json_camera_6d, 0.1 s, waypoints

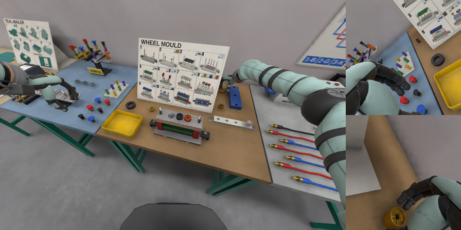R 298 -151 685, 0 64 77, -25 -74 62, 40, tips 13 13 104, 20 66 105, 5 66 105. L -325 -39 360, 0 64 77, -1 77 -64, 37, tips 13 -15 105, 20 -64 105, 6 -64 105. Base. Head 1 39. Camera 1302, 0 -64 -77
{"right": {"position": [0.298, -0.151, 0.685], "rotation": [-0.969, 0.186, -0.161, -0.246, -0.745, 0.621], "gripper": 0.040, "thumb": [0.013, 0.013, 0.104], "index": [0.020, 0.066, 0.105], "middle": [0.005, 0.066, 0.105]}, "left": {"position": [-0.325, -0.039, 0.360], "rotation": [1.000, 0.006, -0.011, -0.011, 0.769, -0.640], "gripper": 0.037, "thumb": [0.013, -0.015, 0.105], "index": [0.020, -0.064, 0.105], "middle": [0.006, -0.064, 0.105]}, "base": [0.000, 0.000, 0.000], "head": [0.010, 0.676]}

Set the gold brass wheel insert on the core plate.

{"right": {"position": [0.297, -0.152, 0.684], "rotation": [-0.969, 0.186, -0.161, -0.246, -0.744, 0.621], "gripper": 0.032, "thumb": [0.013, 0.018, 0.104], "index": [0.020, 0.061, 0.105], "middle": [0.005, 0.062, 0.105]}, "left": {"position": [-0.325, -0.039, 0.360], "rotation": [1.000, 0.006, -0.017, -0.015, 0.767, -0.641], "gripper": 0.037, "thumb": [0.013, -0.014, 0.105], "index": [0.021, -0.064, 0.105], "middle": [0.006, -0.064, 0.106]}, "base": [0.000, 0.000, 0.000], "head": [0.012, 0.676]}
